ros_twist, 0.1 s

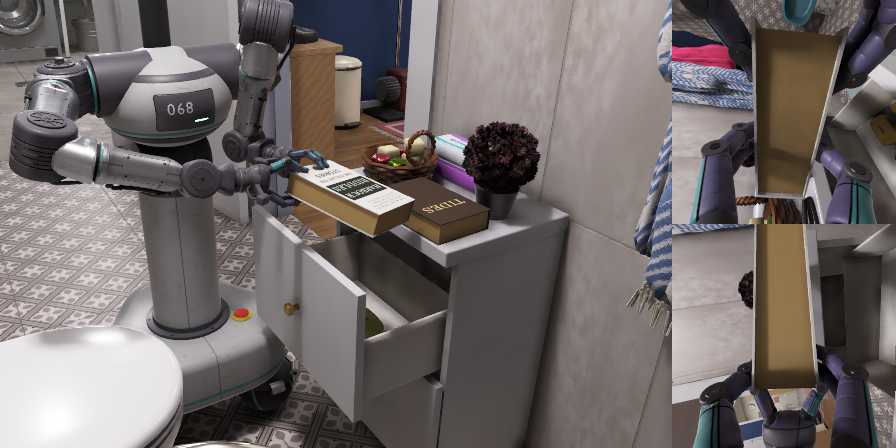R 346 109 354, 16 97 -17, -7 -16 -99, 33, tips 0 -21 96, 8 24 97, -8 23 97. L 325 155 347, 90 40 -17, -10 -19 -98, 33, tips 0 23 95, 8 -21 97, -8 -21 97. Camera 1201 -355 750, -76 48 -44, 52 85 1

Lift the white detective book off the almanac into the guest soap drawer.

right_twist: {linear: {x: 0.000, y: 0.000, z: 0.000}, angular: {x: 0.00, y: 0.00, z: 0.00}}
right_gripper: {position: 0.019}
right_thumb: {thumb_x: 0.000, thumb_y: 0.000, thumb_z: 0.000}
right_index: {index_x: 0.000, index_y: 0.000, index_z: 0.000}
right_middle: {middle_x: 0.000, middle_y: 0.000, middle_z: 0.000}
left_twist: {linear: {x: 0.000, y: 0.000, z: 0.000}, angular: {x: 0.00, y: 0.00, z: 0.00}}
left_gripper: {position: 0.018}
left_thumb: {thumb_x: 0.000, thumb_y: 0.000, thumb_z: 0.000}
left_index: {index_x: 0.000, index_y: 0.000, index_z: 0.000}
left_middle: {middle_x: 0.000, middle_y: 0.000, middle_z: 0.000}
